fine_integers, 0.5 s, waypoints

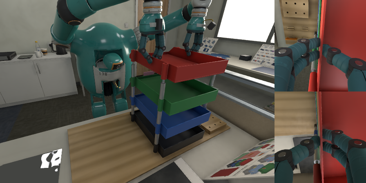R 504 98 394, -1 6 -100, -14 99 7, 0, tips 0 -7 145, 12 7 147, -12 7 146. L 431 334 392, 1 -4 -100, 13 -99 4, 0, tips 0 8 145, 12 -6 146, -12 -6 146. Base. Camera 947 -125 516, -83 32 -46, 35 94 2
50395,9764,39420,2140,-31224,-1010,0,0,-653,14452,1152,729,14672,-1152,714,14597,43052,33437,39203,30952,2086,89,0,0,781,14506,1152,-596,14566,-1152,-622,14579,0,0,0

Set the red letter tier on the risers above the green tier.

50333,9695,38286,2151,-31239,-995,0,0,1658,13047,1152,-1557,13473,-1151,-1273,13509,43007,33492,38140,30944,2100,98,0,0,-1684,12943,1152,1112,13740,-1152,1256,13506,17,3,0
